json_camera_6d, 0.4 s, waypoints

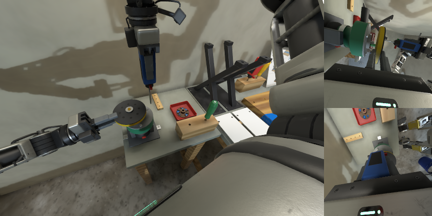R -44 -116 340, 0 67 75, 30 71 -63, 42. L -173 36 398, 88 -35 32, 0 -67 -74, 13. Base. Head -30 48. Camera 498, 0 -67 -74
{"right": {"position": [-0.044, -0.116, 0.340], "rotation": [0.954, -0.221, 0.202, 0.300, 0.712, -0.635], "gripper": 0.042}, "left": {"position": [-0.173, 0.036, 0.398], "rotation": [-0.471, -0.657, 0.589, 0.005, -0.670, -0.742], "gripper": 0.013}, "base": [0.000, 0.000, 0.000], "head": [-0.522, 0.836]}

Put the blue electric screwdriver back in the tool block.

{"right": {"position": [0.055, -0.079, 0.354], "rotation": [0.955, -0.220, 0.199, 0.297, 0.712, -0.636], "gripper": 0.032}, "left": {"position": [-0.149, 0.031, 0.410], "rotation": [-0.471, -0.657, 0.589, 0.003, -0.669, -0.744], "gripper": 0.000}, "base": [0.000, 0.000, 0.000], "head": [-0.522, 0.836]}
